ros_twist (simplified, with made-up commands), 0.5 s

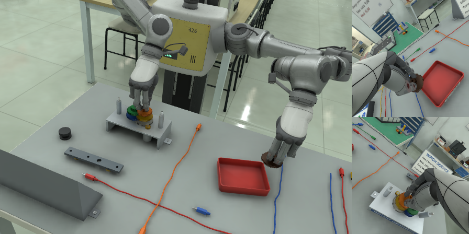R 589 8 116, -1 0 -100, 100 -10 -1, 6, tips 16 38 135, 26 59 136, 7 61 136, -10 45 64. L 673 403 128, 0 0 -100, -100 10 0, 9, tips 16 -37 134, 27 -63 136, 7 -61 135, -11 -46 63. Camera 1286 244 648, -78 -15 -61, -27 96 11

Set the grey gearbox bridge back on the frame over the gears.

right_twist: {linear: {x: 0.053, y: -0.029, z: 0.066}, angular: {x: 0.00, y: -0.01, z: 0.01}}
right_gripper: {position: 0.030}
right_thumb: {thumb_x: -0.004, thumb_y: -0.026, thumb_z: -0.001}
right_index: {index_x: 0.000, index_y: 0.031, index_z: 0.000}
right_middle: {middle_x: 0.000, middle_y: 0.027, middle_z: 0.000}
right_ring: {ring_x: 0.000, ring_y: -0.001, ring_z: 0.010}
left_twist: {linear: {x: -0.001, y: 0.000, z: 0.000}, angular: {x: 0.00, y: 0.00, z: 0.00}}
left_gripper: {position: 0.000}
left_thumb: {thumb_x: 0.000, thumb_y: 0.000, thumb_z: 0.000}
left_index: {index_x: 0.000, index_y: 0.000, index_z: 0.000}
left_middle: {middle_x: 0.000, middle_y: 0.000, middle_z: 0.000}
left_ring: {ring_x: 0.000, ring_y: 0.000, ring_z: 0.000}
